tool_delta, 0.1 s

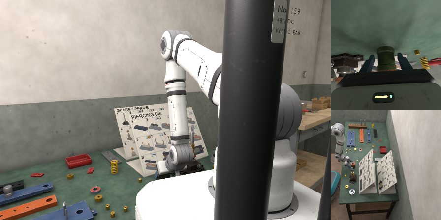R 0 433 808, -26 71 66, -93 0 -36, 67. Base. Camera 462, 0 18 98, 100 0 0

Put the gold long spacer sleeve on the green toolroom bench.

R486500486
